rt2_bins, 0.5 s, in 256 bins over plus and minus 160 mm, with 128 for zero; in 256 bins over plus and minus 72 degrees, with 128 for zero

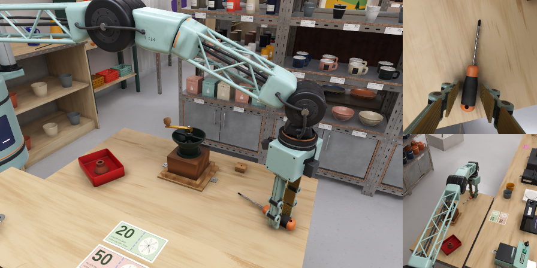R 1113 177 832, -1 0 -100, 35 94 0, 50. Base. Camera 1169 -457 1417, -38 78 -49, 89 45 2

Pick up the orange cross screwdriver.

0 128 128 125 128 128 128 182 128 128 128
